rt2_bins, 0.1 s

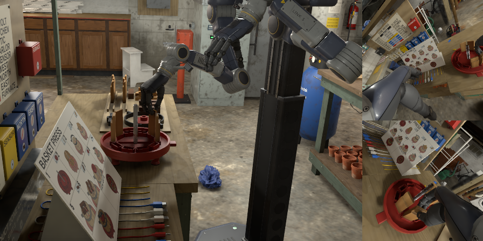R 469 -7 158, 4 3 -100, 98 21 5, 5, tips 14 36 124, 24 55 125, 7 57 125, -10 43 55, -22 42 51. L 371 300 384, 0 0 -100, -100 0 0, 96, tips 15 12 123, 21 -106 124, 4 -106 125, -13 -107 122, -28 -104 102. Base. Camera 991 1280 621, -42 -84 -34, -90 43 4

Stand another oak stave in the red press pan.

0 129 129 127 126 130 128 255 129 128 128 128 128 128 128 128 128 128 128 128 128 128 128 128 128 128 128 128 128 0 128 128 128 128 128 128 128 128 128 128 128 128 128 128 128 128 128 128
